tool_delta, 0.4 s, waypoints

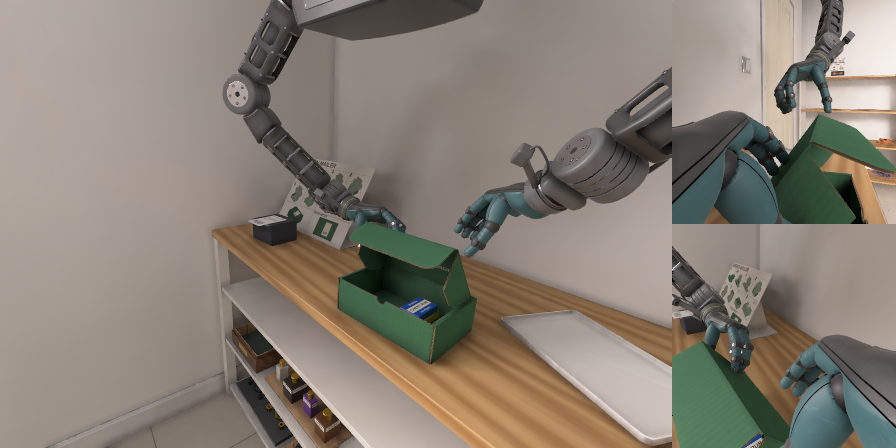R 238 187 554, -48 86 19, 18 -12 98, 71, tips 15 4 124, 21 89 126, 4 89 125, -13 90 122. L 109 262 703, 15 67 -73, -85 46 25, 63, tips 15 -8 124, 24 -88 125, 6 -84 125, -10 -40 65. Base. Camera 1185, 1 29 96, 100 -3 0

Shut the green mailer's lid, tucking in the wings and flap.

R515505508503490516501t500500500i500500500m500500500r500500500 L500501501500500500496t499498500i500504500m500501500r500500500 B500500500
